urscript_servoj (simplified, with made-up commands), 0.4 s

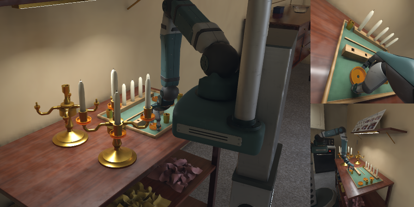R joints 42 62 119 -38 0, 412 -298 781, 0 0 -100, 74 -67 0, 34, tips 15 12 125, 15 77 125, 7 44 68. Torso joints 735. Base. Camera -178 981 1503, 38 -83 -40, -90 -43 2
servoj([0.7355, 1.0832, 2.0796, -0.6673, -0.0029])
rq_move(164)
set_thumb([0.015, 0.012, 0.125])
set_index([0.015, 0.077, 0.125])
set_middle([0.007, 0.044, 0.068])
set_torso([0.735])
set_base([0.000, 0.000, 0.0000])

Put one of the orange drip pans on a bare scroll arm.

servoj([0.7248, 0.9938, 2.1095, -0.6074, -0.0015])
rq_move(203)
set_thumb([0.016, 0.026, 0.123])
set_index([0.016, 0.064, 0.123])
set_middle([0.007, 0.044, 0.064])
set_base([0.000, 0.000, -0.0001])
